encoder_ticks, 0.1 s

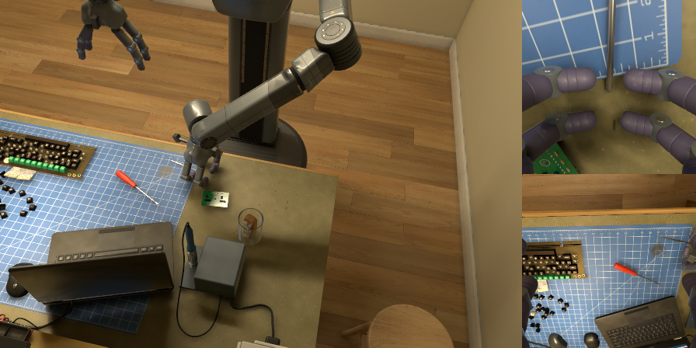R joints 108 80 -94 115 -81 101 125, 475 -306 336, 0 0 -100, 0 100 0, 151, tips 22 -87 176, 22 87 176, -22 87 176, -22 -87 176. L joints 87 17 -117 76 -86 62 -135, 582 -31 -3, 0 0 -100, -97 23 -1, 21, tips 22 20 155, 22 -20 155, -22 -20 156, -22 20 156. Torso joints 678. Camera 1443 279 1188, -61 -9 -79, -20 98 5
3274,2960,983,3353,1122,3200,3474,151,22,-87,176,22,87,176,-22,87,176,-22,-87,176,3038,2242,720,2910,1071,2756,512,21,22,20,155,22,-20,155,-22,-20,156,-22,20,156,678

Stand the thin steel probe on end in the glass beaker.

3274,2959,983,3352,1122,3200,3474,151,22,-87,176,22,87,176,-22,87,176,-22,-87,176,3037,2241,719,2908,1071,2756,513,14,22,15,156,22,-16,156,-22,-16,156,-22,16,156,677
